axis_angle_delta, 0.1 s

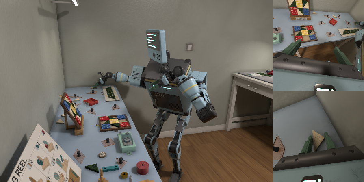R 47 -862 20, 50 -65 -58, -80 -60 -1, 39. L 391 18 249, 27 -80 -54, -94 -34 3, 110. Base. Camera 1535 602 637, -81 -50 -31, -53 85 0

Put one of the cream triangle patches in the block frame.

right position: 0.0 0.0 0.0; gripper: 3.3
base: 0.0 0.0 0.0
